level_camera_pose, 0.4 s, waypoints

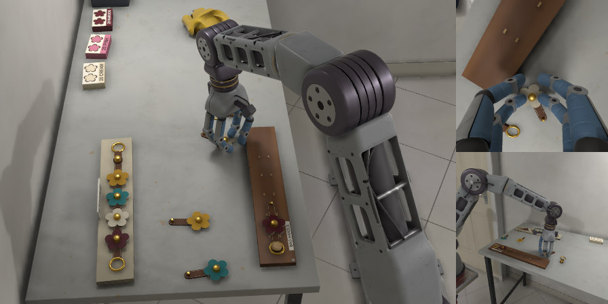R 10 954 950, 8 99 -10, -76 0 -65, 18, tips 18 -17 147, 18 17 147, -18 17 147, -18 -17 147. Base. Camera 978, 0 72 69, 100 -1 0
R502739487508599490424500435018t500500500i500500500m500500500r500500500 B500500500

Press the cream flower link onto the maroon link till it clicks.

R503739487508599490424500435005t500508500i500494500m500493500r500506500 B500499500
